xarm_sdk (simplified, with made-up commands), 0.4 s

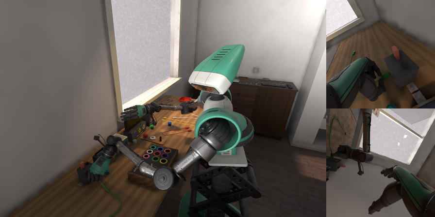R 565 64 278, 90 40 -13, -34 87 35, 96, tips 15 -12 123, 21 106 124, 4 106 125, -13 107 122, -28 104 102. L 634 311 37, 23 -5 -97, -22 -98 0, 0, tips 17 -35 107, 19 -57 109, 6 -43 71, -10 -40 63, -21 -39 56. Base. Camera 131 903 746, 21 -89 -41, -97 -23 0
right.set_servo_cartesian([564.8, 64.4, 277.8, 111.2, 68.1, 133.9])
right.set_gripper_position(850)
right.move_thumb(15.0, -12.1, 123.0)
right.move_index(21.1, 105.7, 124.2)
right.move_middle(4.0, 106.4, 125.3)
right.move_ring(-12.5, 106.8, 121.6)
right.move_little(-28.2, 104.4, 102.2)
left.set_servo_cartesian([634.3, 310.5, 37.0, 179.9, -13.9, -12.4])
left.set_gripper_position(3)
left.move_thumb(17.3, -34.6, 106.8)
left.move_index(18.5, -56.6, 108.6)
left.move_middle(6.3, -43.3, 70.8)
left.move_ring(-10.1, -39.8, 62.7)
left.move_little(-20.9, -39.0, 56.5)
base.move(0.0, 0.0, 0.0)

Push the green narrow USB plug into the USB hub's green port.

right.set_servo_cartesian([565.0, 64.3, 277.6, 111.2, 68.1, 133.9])
right.move_thumb(14.9, -12.0, 123.1)
right.move_index(21.1, 105.6, 124.3)
right.move_middle(3.9, 106.3, 125.3)
right.move_ring(-12.6, 106.7, 121.6)
right.move_little(-28.2, 104.3, 102.2)
left.set_servo_cartesian([639.3, 307.6, 36.5, 179.9, -13.8, -12.4])
left.set_gripper_position(0)
left.move_thumb(21.2, -58.7, 89.9)
left.move_index(24.3, -33.6, 90.8)
left.move_middle(6.4, -43.4, 65.8)
left.move_ring(-10.1, -40.9, 58.7)
left.move_little(-20.8, -39.8, 52.7)
base.move(-0.2, 0.0, 0.0)
